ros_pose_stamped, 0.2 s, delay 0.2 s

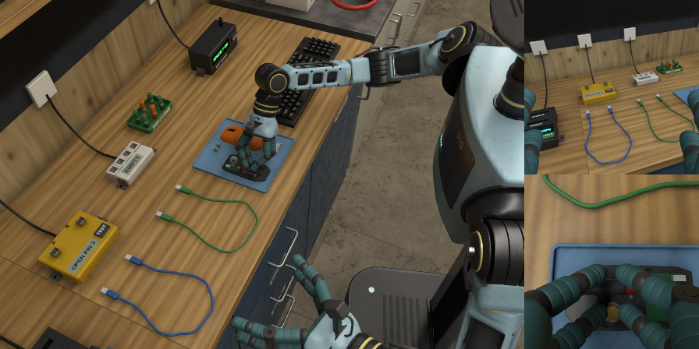R 527 -144 38, 18 50 -85, 96 -28 3, 6, tips 19 -11 131, 19 11 131, -19 13 132, -19 -11 131. L 408 334 318, 84 -51 -18, -53 -84 -9, 112, tips 19 66 131, 19 -66 131, -19 -66 131, -19 66 131. Base. Camera 361 608 960, 12 -61 -78, -99 -14 -4
right_pose: {position: {x: 0.5268, y: -0.1441, z: 0.0383}, orientation: {x: -0.768, y: -0.578, z: -0.230, w: 0.152}}
right_gripper: {position: 0.0059}
right_thumb: {thumb_x: 0.0186, thumb_y: -0.0111, thumb_z: 0.1310}
right_index: {index_x: 0.0186, index_y: 0.0110, index_z: 0.1312}
right_middle: {middle_x: -0.0186, middle_y: 0.0132, middle_z: 0.1322}
right_ring: {ring_x: -0.0186, ring_y: -0.0111, ring_z: 0.1312}
left_pose: {position: {x: 0.4078, y: 0.3343, z: 0.3177}, orientation: {x: 0.728, y: -0.242, z: 0.625, w: 0.144}}
left_gripper: {position: 0.1117}
left_thumb: {thumb_x: 0.0186, thumb_y: 0.0661, thumb_z: 0.1310}
left_index: {index_x: 0.0186, index_y: -0.0661, index_z: 0.1310}
left_middle: {middle_x: -0.0186, middle_y: -0.0661, middle_z: 0.1310}
left_ring: {ring_x: -0.0186, ring_y: 0.0662, ring_z: 0.1310}
base: {forward: 0.0000, left: 0.0000, turn_left: 0.000}

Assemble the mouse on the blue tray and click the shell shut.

right_pose: {position: {x: 0.5266, y: -0.1442, z: 0.0386}, orientation: {x: -0.768, y: -0.578, z: -0.230, w: 0.152}}
right_gripper: {position: 0.0061}
right_index: {index_x: 0.0186, index_y: 0.0109, index_z: 0.1312}
right_middle: {middle_x: -0.0186, middle_y: 0.0133, middle_z: 0.1322}
right_ring: {ring_x: -0.0186, ring_y: -0.0112, ring_z: 0.1312}
left_pose: {position: {x: 0.4075, y: 0.3343, z: 0.3178}, orientation: {x: 0.728, y: -0.242, z: 0.626, w: 0.144}}
base: {forward: 0.0001, left: 0.0001, turn_left: 0.000}
